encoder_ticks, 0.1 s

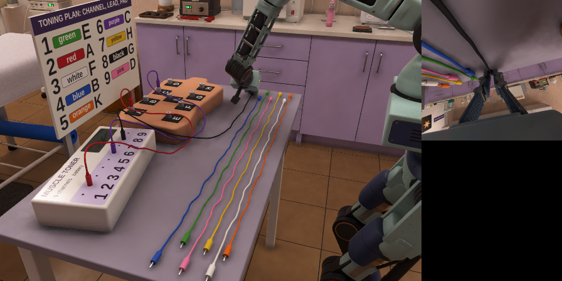R joints 8 65 -1 90 -87 52 -31, 574 -305 21, 11 -82 -57, 99 13 0, 10. Torso joints 387. Base. Camera 133 965 549, 38 -78 -49, -90 -44 -1
2137,2788,2038,3070,1062,2636,1695,10,387,0,0,2048

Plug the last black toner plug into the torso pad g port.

2150,2767,2055,3064,1103,2638,1655,5,387,0,0,2048
